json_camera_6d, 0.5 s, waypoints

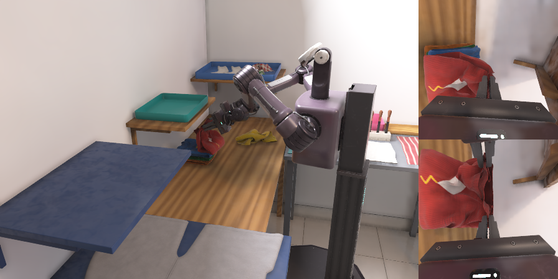R 16 -108 1930, -89 42 18, -46 -85 -26, 3. L -17 -60 1818, -81 29 51, -46 -85 -25, 5. Base. Camera 1624, -3 -92 -39
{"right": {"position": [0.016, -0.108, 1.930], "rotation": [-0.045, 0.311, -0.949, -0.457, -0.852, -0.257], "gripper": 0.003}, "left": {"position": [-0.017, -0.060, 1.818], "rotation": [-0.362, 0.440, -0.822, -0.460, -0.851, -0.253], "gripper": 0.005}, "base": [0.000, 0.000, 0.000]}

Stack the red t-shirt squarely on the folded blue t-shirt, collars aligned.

{"right": {"position": [0.010, -0.100, 1.936], "rotation": [-0.045, 0.311, -0.949, -0.457, -0.852, -0.257], "gripper": 0.002}, "left": {"position": [-0.026, -0.052, 1.823], "rotation": [-0.363, 0.440, -0.821, -0.459, -0.851, -0.253], "gripper": 0.005}, "base": [0.000, 0.000, 0.000]}
